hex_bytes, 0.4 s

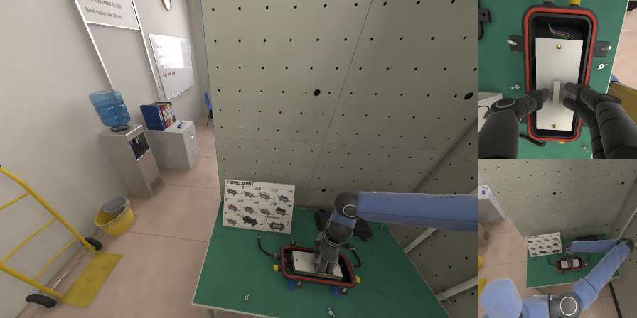R 354 787 326, 0 100 1, -13 1 -99, 22, tips 0 -23 176, 15 21 178, -15 21 178. Base. Camera 931, 0 57 82, 100 1 0

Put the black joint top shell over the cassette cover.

8037FF7A6800800800D2F8008008008008008008007F47FE800800800
